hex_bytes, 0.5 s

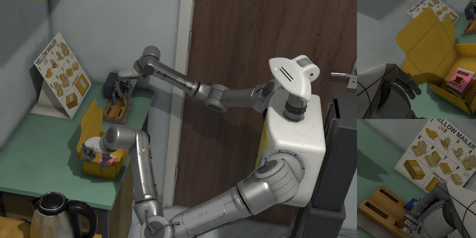R -140 1270 1926, 0 100 0, -99 0 16, 8, tips 16 38 135, 26 61 136, 7 63 136, -11 43 71. L -198 1220 1394, -7 100 5, 80 9 -60, 44, tips 14 -21 134, 25 -81 136, 7 -81 135, -11 -43 72. Base. Camera 1347, 5 58 81, 100 -8 0

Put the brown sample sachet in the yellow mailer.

800800800800800800FFF8088537E28007C97F78007C77F68008007F2800800800800800800939800800800800800800800800800800800800800800800
